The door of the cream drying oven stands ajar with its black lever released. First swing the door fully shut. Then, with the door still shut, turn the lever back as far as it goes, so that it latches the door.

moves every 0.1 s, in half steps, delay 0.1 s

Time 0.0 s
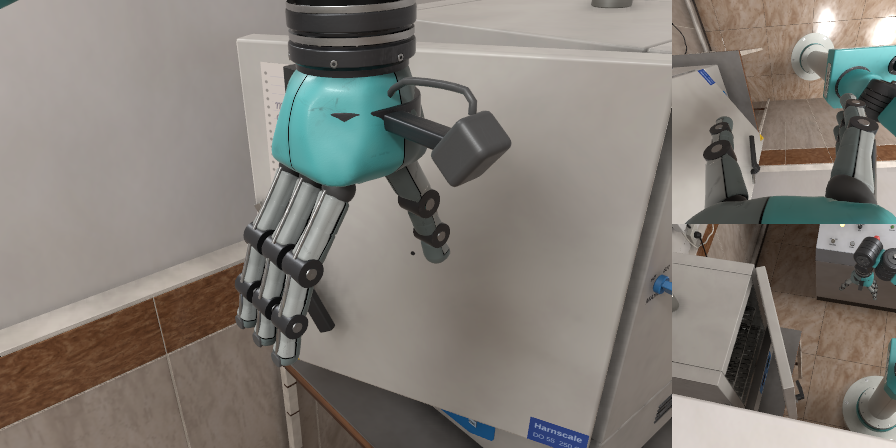C528 R501546317499600500420499440106t500436622i519562623m500562623r481562623

hold
R501504504502498493500t500503500i500496500m500496500r500496500
R501510512504494484500t500507500i500493500m500493500r500493500
R500520525507486478500t500510500i500490500m500490500r500490500
R501532539508480475500t500511499i500490499m500490499r500490499
R500540549505472472500t500510499i500489499m500489499r500489499
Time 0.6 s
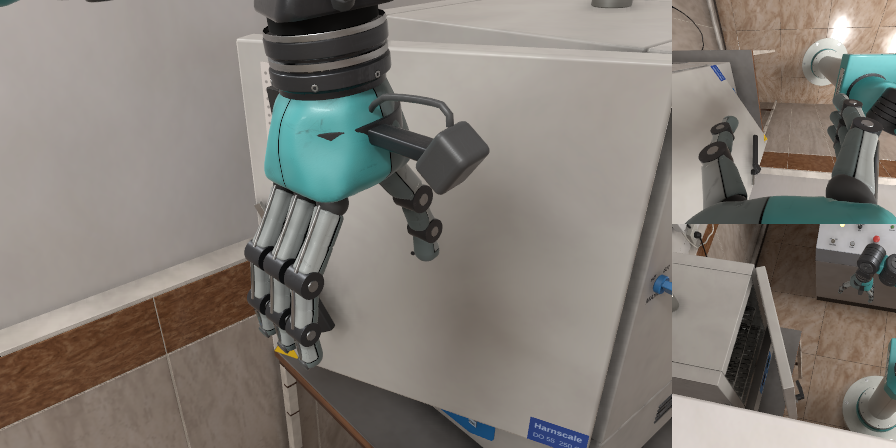C528 R501549321511599504425511435095t500444622i519554624m500554624r481554624

R497552563503462464500t500508500i500489500m500489500r500489500
R492562574500454459500t500506500i500489500m500489500r500489500
R485566580497448455500t500505500i500489500m500489500r500489500
R479568582493444454500t500506500i500488500m500488500r500488500
R473566581490442453500t500508499i500495500m500495500r500495500
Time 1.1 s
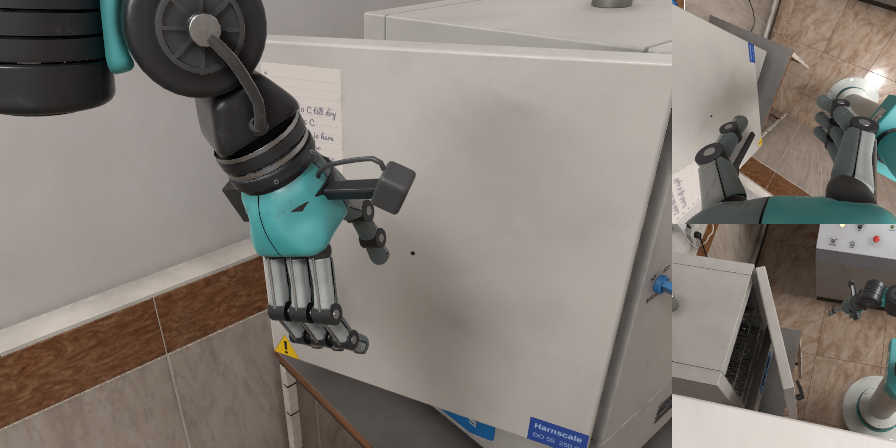C528 R500565339541590515464531412069t500454622i519538623m500538623r481538623

R469566582488440452500t500509499i500495500m500495500r500495500
R466564579483438451500t500510500i500496500m500496500r500496500
R464562579479436450500t500510500
R462562580476434446500t500504500i500496500m500496500r500496500
R460562580476434444500t500500499i500499500m500499500r500499500
